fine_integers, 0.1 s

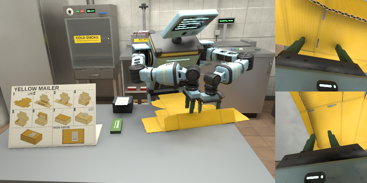R 561 -83 88, -8 0 -100, -100 0 8, 44. L 502 72 15, 1 0 -100, -1 -100 0, 104. Base. Camera 1452 -527 583, -91 16 -37, 19 98 -4
56058,-8333,8779,21842,-21771,-928,4369,50221,7216,1480,31405,-164,149,10363,0,0,0

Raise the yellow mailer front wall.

57325,-9155,11981,23065,-20695,-755,2977,50217,7239,310,31348,-31,129,10381,19,6,3
